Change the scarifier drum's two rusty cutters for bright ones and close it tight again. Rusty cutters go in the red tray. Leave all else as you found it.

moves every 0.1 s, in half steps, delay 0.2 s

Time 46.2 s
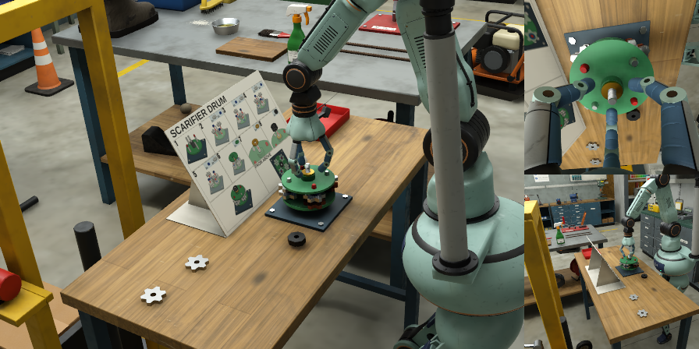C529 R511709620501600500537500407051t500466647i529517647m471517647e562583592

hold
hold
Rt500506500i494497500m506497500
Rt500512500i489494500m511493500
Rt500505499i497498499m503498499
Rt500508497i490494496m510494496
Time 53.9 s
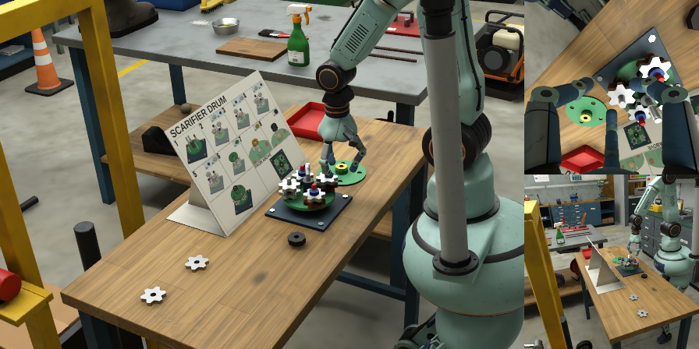C529 R527706614501600502406500535054t500464647i530518646m470518646e576579584

R447492457498592502500
R457508466498574500500
R475524481498540500500
R489526494498516502500
R498514498
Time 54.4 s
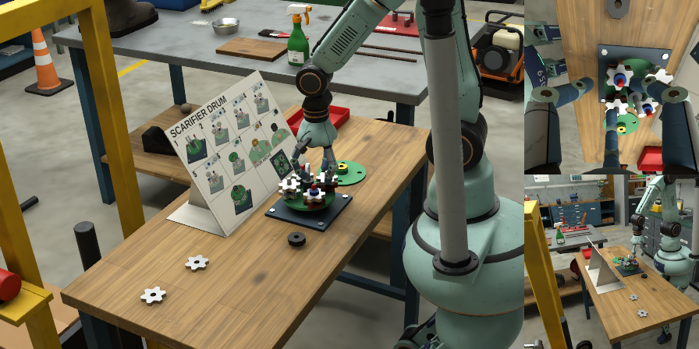C529 R516706604501600501450500587054t500464647i530518646m470518646e571580585

hold
hold
hold
R500518500
R500536500
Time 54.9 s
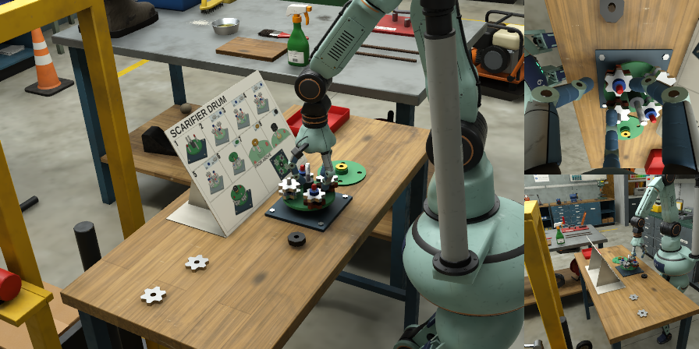C529 R516708604500600500452500588054t500464647i530518646m470518646e570580585

R500544500
R500542500
R502536500
R502526500
R500514500
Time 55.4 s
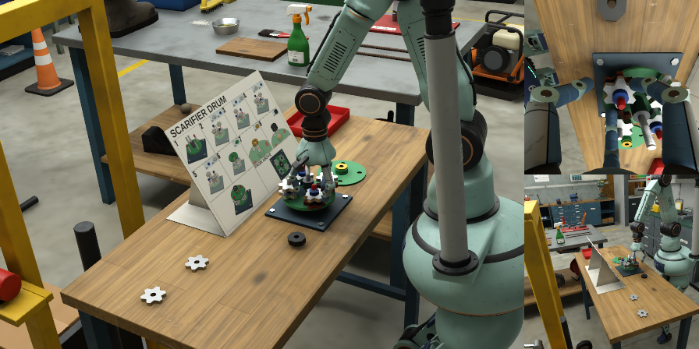C529 R516717604500600500452500588054t500464647i530518646m470518646e562582588

hold
hold
hold
Rt500505500i496498500m504498500
hold
Rt500505500i496498500
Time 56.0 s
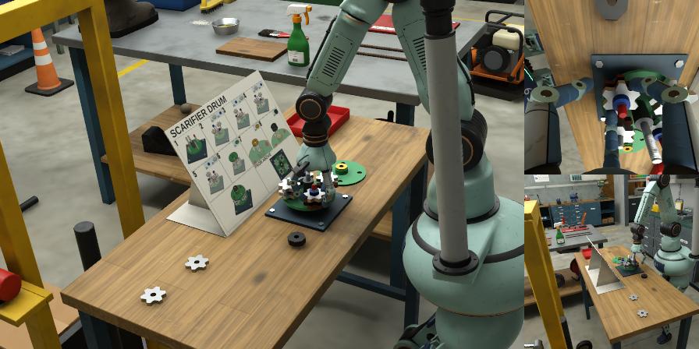C529 R516720604500600500452500588053t500465647i530517646m470517646e559584589

Rt500505500i496498500m504498500
Rt500505500i496498500m504498500
Rt500505500i496498500m504498500
Rt500505500i499500500m500501500
Rt500505500m500501500
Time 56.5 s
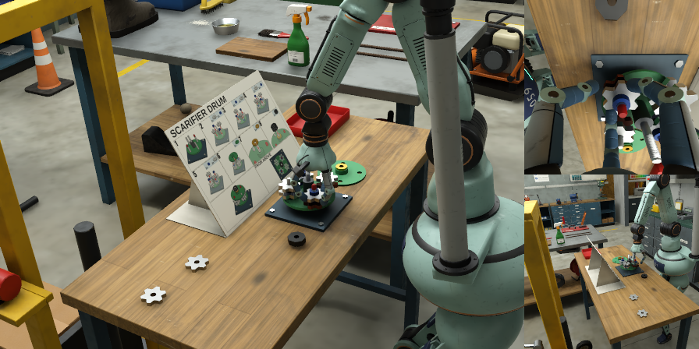C529 R516720604500600500452500588043t500474647i527515647m473515647e559584589

Rt500505500
Rt500505500
Rt500505500
Rt500505500
Rt500502499i495497499m505497499
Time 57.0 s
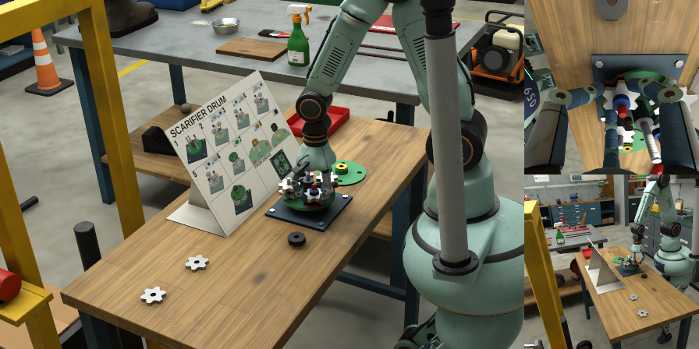C529 R516720604500600500452500588039t500481647i527516647m472516647e559584589

Rt500508496i486492495m514492495
Rt500515492i477487490m523487490
Rt500517491i475486488m524486488
Ri476487488
hold
R500492500
R500480500
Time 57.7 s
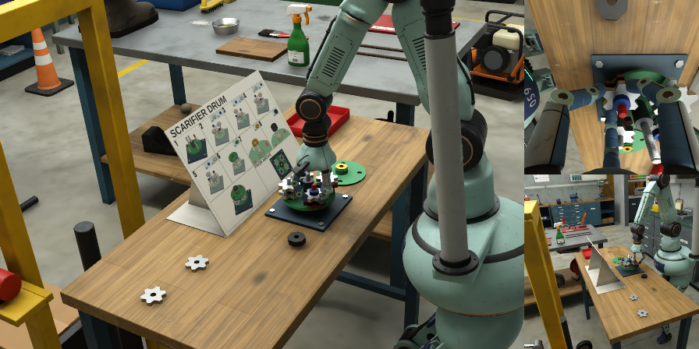C529 R516720604500600500452500588034t500483646i525514647m474515646e559584589

R500468500
R500460500
R500454500
R500454500
R489458496
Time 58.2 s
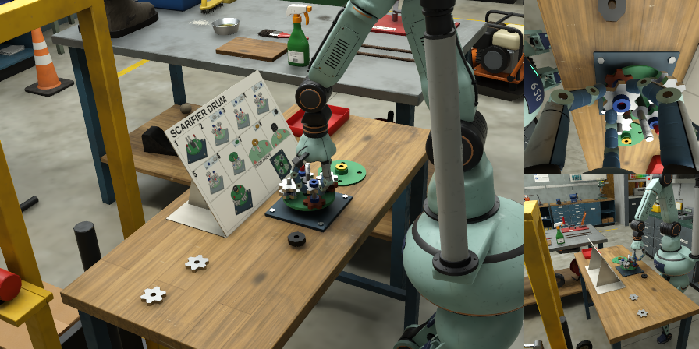C529 R516711604500600500452500588034t500483646i525515647m474514646e567581587

R474464486
R454486475
R438520465
R427546458
R421554455
